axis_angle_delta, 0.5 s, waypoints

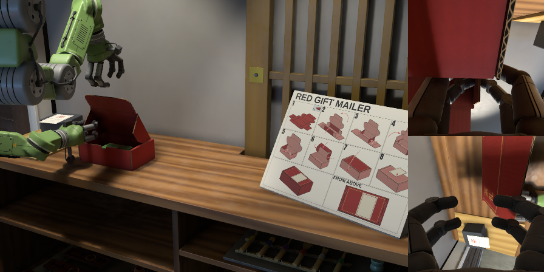R 538 -72 261, 31 0 -95, -95 -1 -31, 46, tips 18 -31 131, 18 31 131, -18 31 131, -18 -31 131. L 511 -5 102, 100 5 -5, -5 100 -3, 0, tips 18 10 144, 18 -4 145, -18 -6 144, -18 7 145. Base. Camera -675 -1100 572, 83 46 -31, 48 -88 -2

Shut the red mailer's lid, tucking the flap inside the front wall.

right position: -0.7 -0.2 -2.8; rotation: 0.04 1.00 0.05 7.4; gripper: 4.6; thumb: 0.0 0.0 0.1; index: 0.0 0.0 0.0; middle: 0.0 0.0 0.0; ring: 0.0 0.0 0.0
left position: 0.0 0.0 0.0; rotation: 0.85 -0.52 -0.05 0.4; thumb: 0.0 -1.3 -0.7; index: 0.0 2.4 -1.5; middle: 0.0 1.9 -1.0; ring: 0.0 -2.8 -1.8
base: 0.0 0.0 0.0
